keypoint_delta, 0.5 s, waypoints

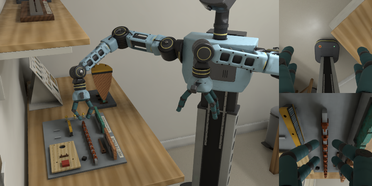R -281 730 1334, 11 93 -34, 95 0 32, 22, tips 19 -19 131, 19 20 131, -19 20 131, -19 -20 131. L 207 511 978, 0 100 0, -90 0 44, 112, tips 19 66 131, 19 -66 131, -19 -66 131, -19 66 131. Base. Camera 822, 0 41 91, 100 1 0

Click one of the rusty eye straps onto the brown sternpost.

R505509481505501501496501498t500501500i500500500m500500500r500500500 L500500499500500501500501501 B500500500
